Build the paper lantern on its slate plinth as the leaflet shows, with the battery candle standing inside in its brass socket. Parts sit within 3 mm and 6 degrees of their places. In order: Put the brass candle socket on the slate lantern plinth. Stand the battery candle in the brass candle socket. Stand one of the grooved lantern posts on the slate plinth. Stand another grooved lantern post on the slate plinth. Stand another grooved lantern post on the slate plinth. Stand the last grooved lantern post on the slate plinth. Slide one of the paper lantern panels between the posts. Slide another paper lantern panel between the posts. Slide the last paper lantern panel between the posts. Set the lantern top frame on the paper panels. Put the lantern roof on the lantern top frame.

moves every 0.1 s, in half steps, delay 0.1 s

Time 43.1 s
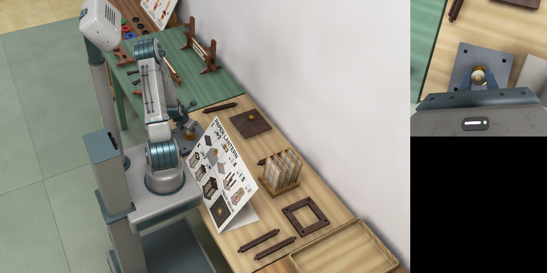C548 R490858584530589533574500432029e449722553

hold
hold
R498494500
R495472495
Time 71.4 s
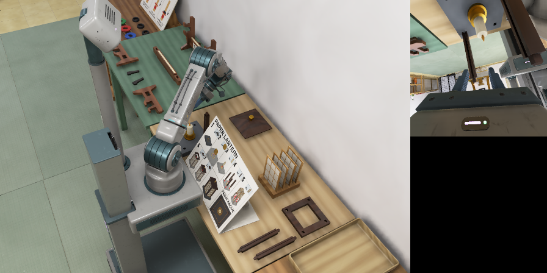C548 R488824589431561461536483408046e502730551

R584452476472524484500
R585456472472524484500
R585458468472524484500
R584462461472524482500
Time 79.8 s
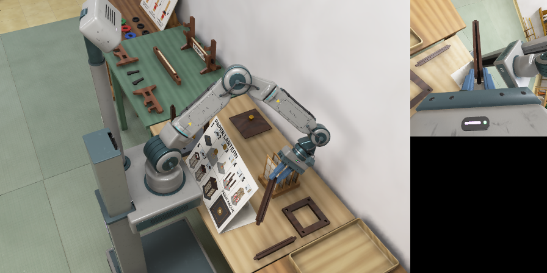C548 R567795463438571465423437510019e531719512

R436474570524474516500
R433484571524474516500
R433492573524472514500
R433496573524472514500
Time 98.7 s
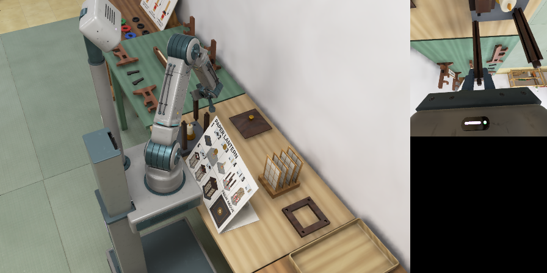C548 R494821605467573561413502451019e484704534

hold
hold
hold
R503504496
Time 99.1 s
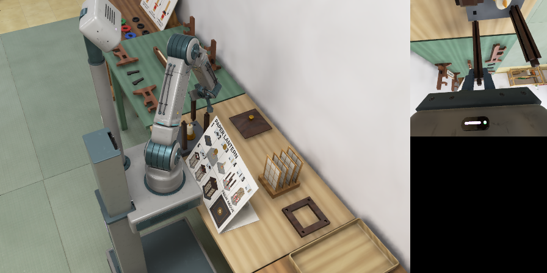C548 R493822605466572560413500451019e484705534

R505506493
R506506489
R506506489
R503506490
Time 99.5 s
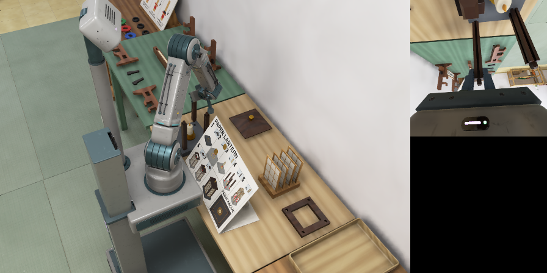C548 R494822604466572560413500451019e484705534

R505508491
R505508491
R503510492
R501512496
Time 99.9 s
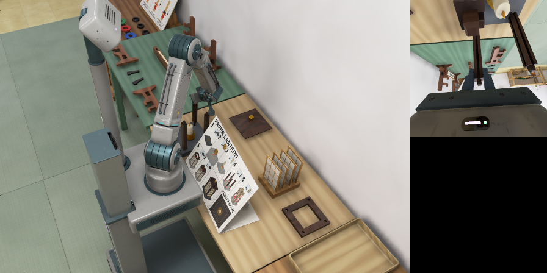C548 R495824602466572560413500451019e485705534

R500512498
R500514500
R500514500
R500514500
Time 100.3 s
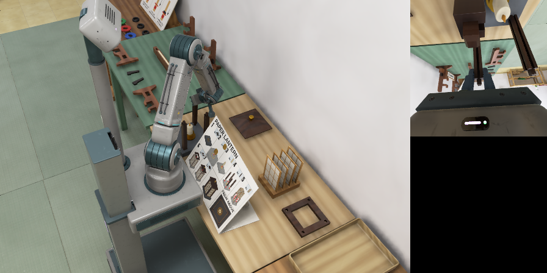C548 R495826602466572560413500451019e486706536

R500512500
R500514500
R500514500
R500514500
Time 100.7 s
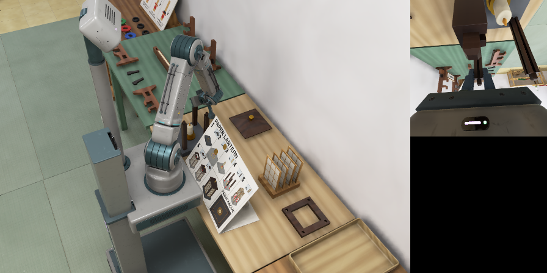C548 R495828602466572560413500451019e487708537

R500512500
hold
R500502502
hold
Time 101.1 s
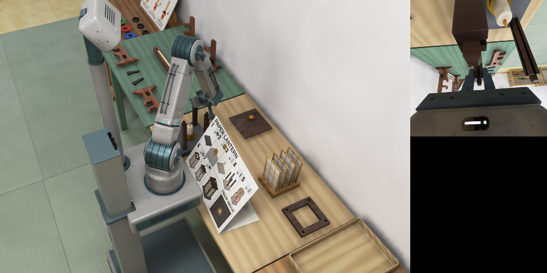C548 R495829602466572561413500451019e487708538

hold
hold
hold
hold
R500502498500500500519
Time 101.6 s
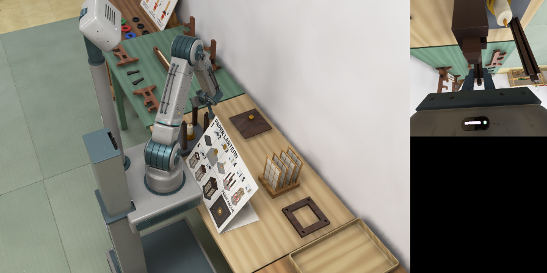C548 R495829602466572560413500451019e487708538

hold
R500502500
hold
R503494496
R508474487
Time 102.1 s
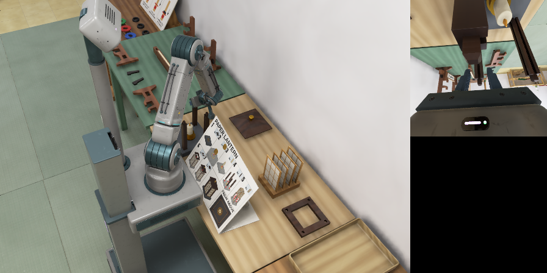C548 R495829602466572560413500451038e487708538

R514454476500500500484
R521438465498500498500
R533436454492500497500
R553444441483500492500
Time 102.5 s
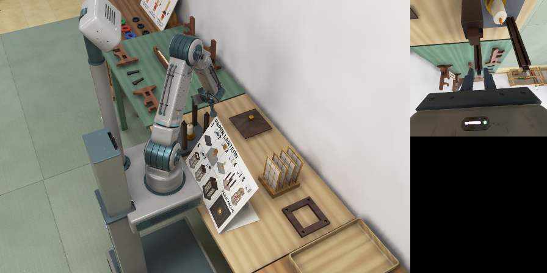C548 R497820597467573560413500451022e486702530

R571458427476500486500
R582470419472500484500
R585480415470500484500e486482468
R589488416468500483500
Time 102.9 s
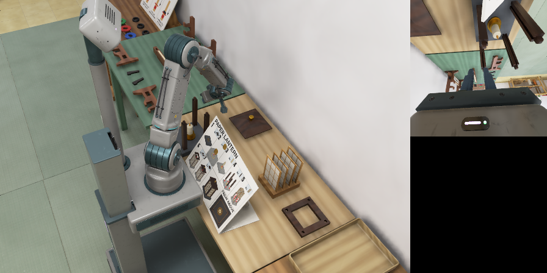C548 R510810583473583549413500452022e483694517

R587494415468500485500
R589498412468500483500
R589502410470500484500
R591504412470500484500
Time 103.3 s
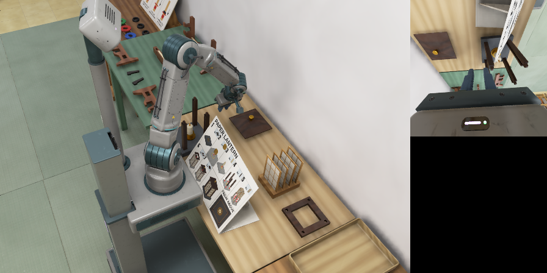C548 R528807565483594530412499452022e483693514

R591508412468500483500
R591510412468500483500e512516530
R589514412468500483500
R587520413468500483500
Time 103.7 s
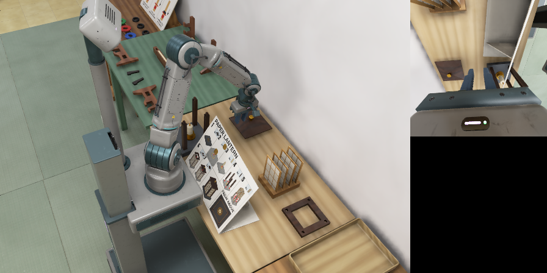C548 R547808547494599509412499452022e486695518

R589526414470500482500
R587534415470500482500
R582544417470500482500
R577554424470500484500
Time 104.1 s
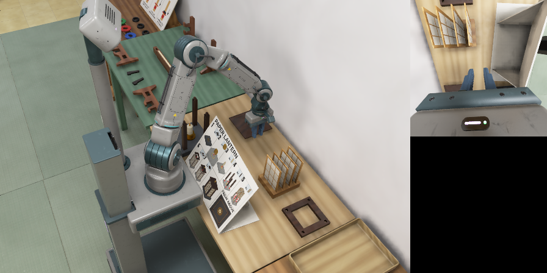C548 R565812529506599488412500453022e492701526

R568556435472500484500
R549548450478500487500
R531534468485500492500
R516518484
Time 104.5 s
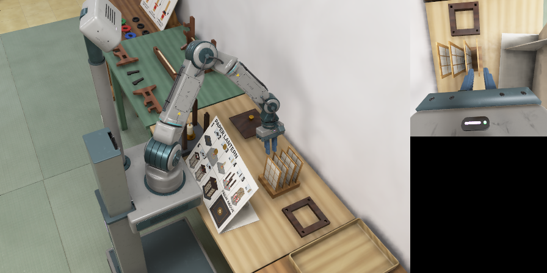C548 R578822516516594470412500453022e500712537

hold
R500504500
hold
hold
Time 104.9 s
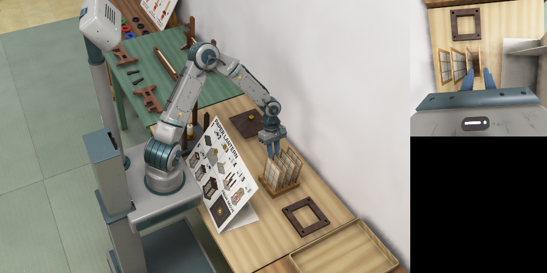C548 R580824514517593467412500453022e502715539

R496516497
R494528497
R494536497500502500500
R498538498
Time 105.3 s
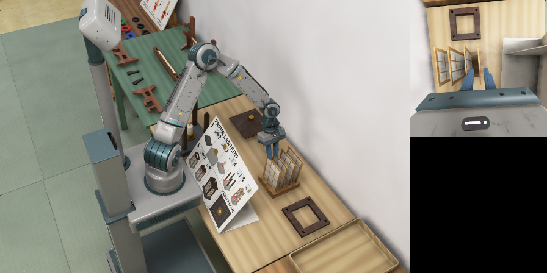C548 R579827513517593467412500453022e502716539

R499534496
R501528496
R500520498
R500514500
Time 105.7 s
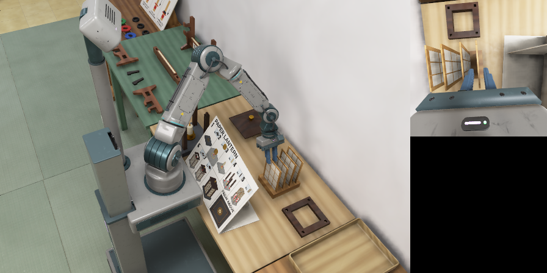C548 R579833513517593467411500454022e505719541

hold
hold
R500502498500500498478
hold
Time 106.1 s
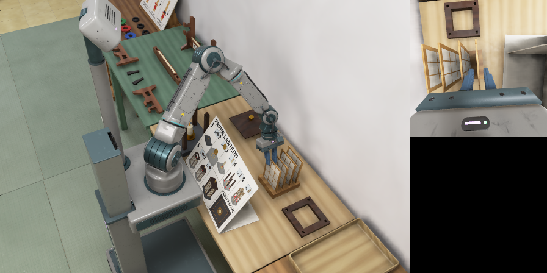C548 R579835513517593467411500454022e506720541

R500502500
hold
R498500500
R498488500
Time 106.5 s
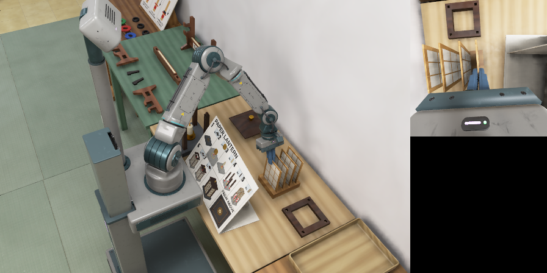C548 R579835513518593467411501454003e506720541

R498474498
R498462498
R498460500
R498464500
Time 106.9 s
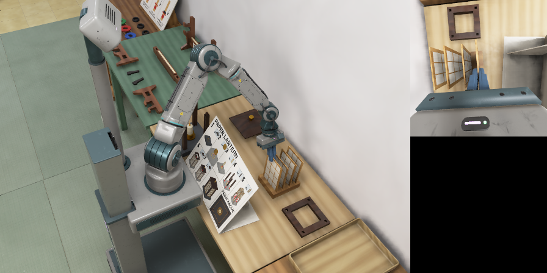C548 R579829513518593467411501454003e504717540

R500472500498500502500
R502486500
hold
hold
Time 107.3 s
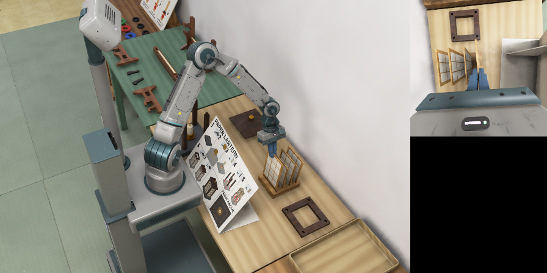C548 R579824513518593466411500454003e501714539

R493482509
R481460520
R467436532
R460422539
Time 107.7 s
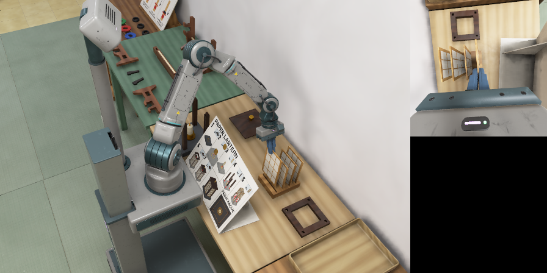C548 R577818515518593467411500454003e497712538

R456414542
R453412544
R451412546500498502500
R451414550e433468470
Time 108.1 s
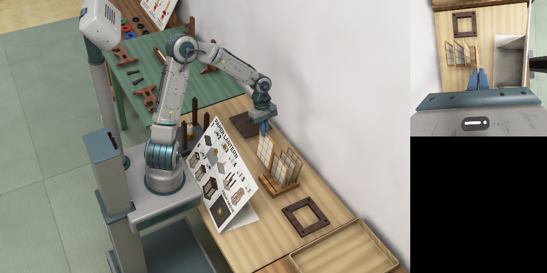C548 R567800524518593467412500453003e483703533

R448418553e437474471
R444424557
R441430560
R437436562
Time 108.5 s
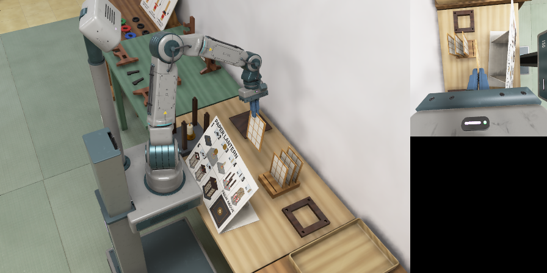C548 R556783536518593467412500453003e470697527

R432444567
R429452571
R427462573
R425470574500498500500
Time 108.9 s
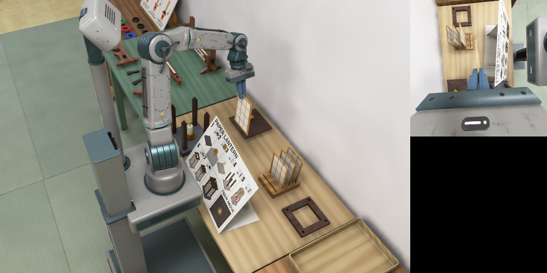C548 R542771550518593467412500453003e461695522

R423480576
R420488578
R420496580
R420504580e463526533
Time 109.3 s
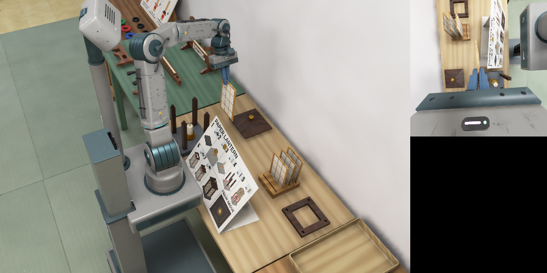C548 R526767566518593467412500452003e454696523

R420510578
R423518576
R427530573
R434542565500498502500
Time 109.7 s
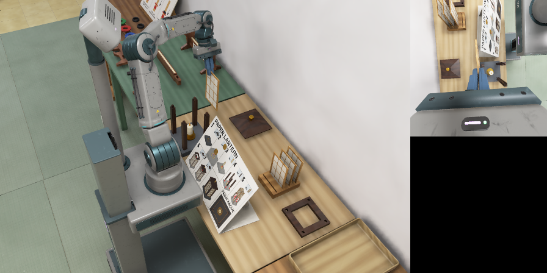C548 R509769582518593467412500452003e447702530

R449542549
R467534532
R484518516
R495508505
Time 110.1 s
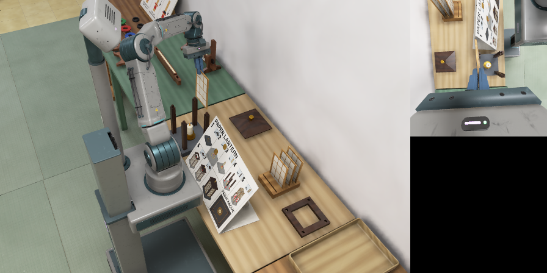C548 R500776591518593467413500451003e443708537

hold
hold
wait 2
R500504500
R500508500
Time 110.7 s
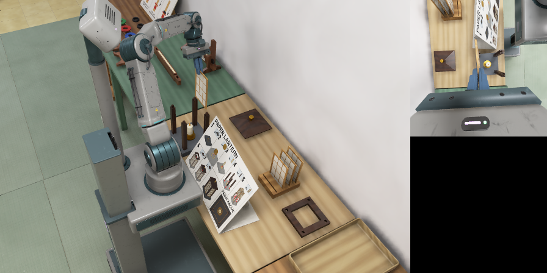C548 R500776592518593467413500451003e442708537

R502510502
R501512504
R501512504
R500514502
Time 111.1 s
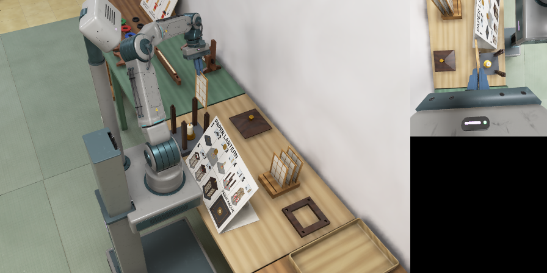C548 R500778592518593467413500451003e442709538

R500514500
R500512498
R502512498
R500512500
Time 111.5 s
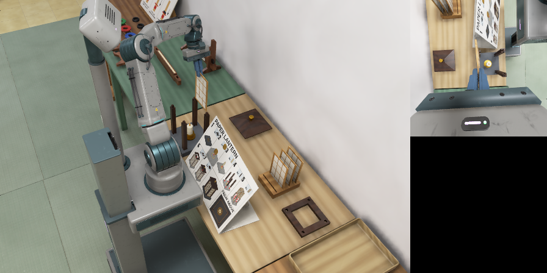C548 R500781592518593467413500451003e442710539

R500512500
R500512500
R500514498
R500514498
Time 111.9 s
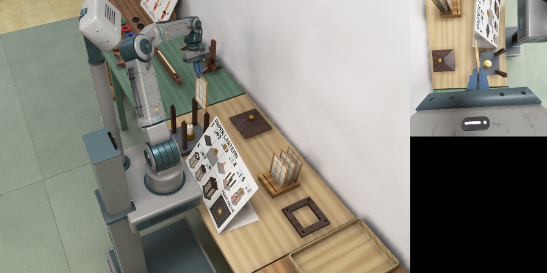C548 R500783593518593467413500451003e442710539

R500512500
R500512500
R500514500
R500514500
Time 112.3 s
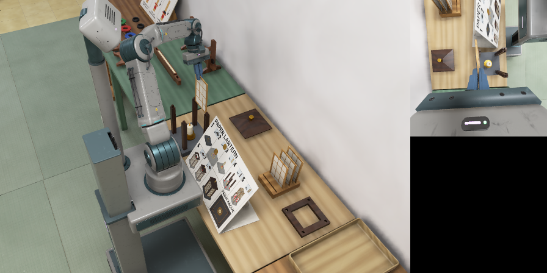C548 R500785592518593467413500451003e442711540

R500510500
hold
hold
hold
R500520500
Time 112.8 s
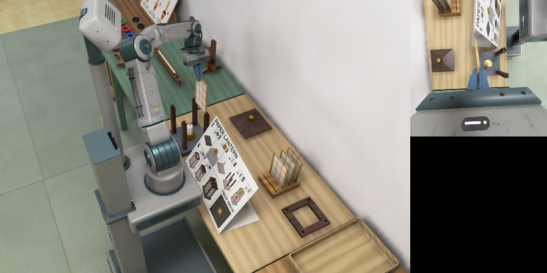C548 R500787593518593467413500451003e442711540

R500538500500502498500
R500550500
R498552500
R498556498
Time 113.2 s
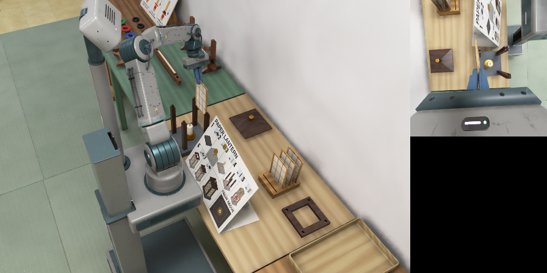C548 R500793593519593467412500452003e441713542

R500560498
R500566500e489526521
R500568500
R500570500
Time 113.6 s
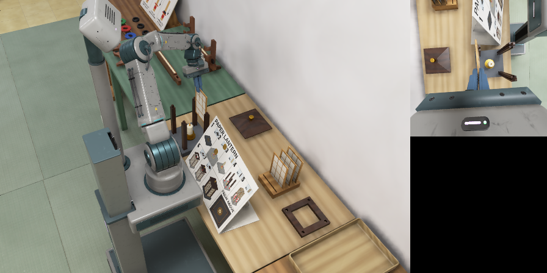C548 R500805592519593467412500452003e440718546

R500568500
R500570500
R500566500
R500556500
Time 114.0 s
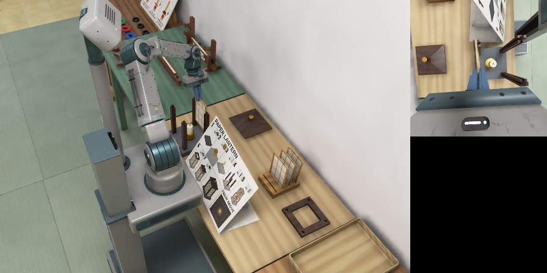C548 R500819593519593467412500452003e439724551

R500542500
R500530498
R500522498
R500512498
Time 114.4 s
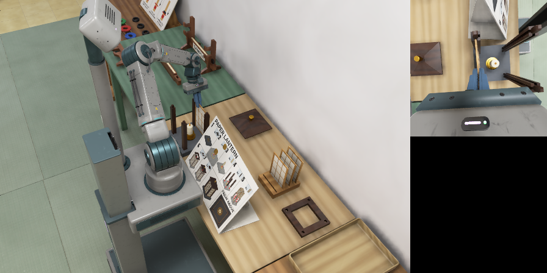C548 R500828593519593467413501452003e439729555

R500506500
hold
hold
R500502500
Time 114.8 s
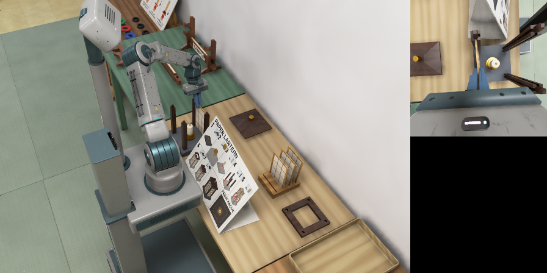C548 R500829593519593467413501452003e439729555

hold
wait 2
R500502500500500500515
hold
hold
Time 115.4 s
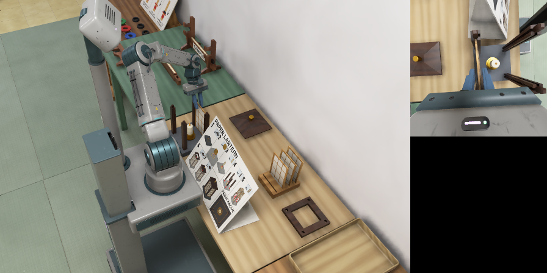C548 R500829593519593467413501452018e439729555

hold
hold
R500486500
R500464500500500500504
R511446495
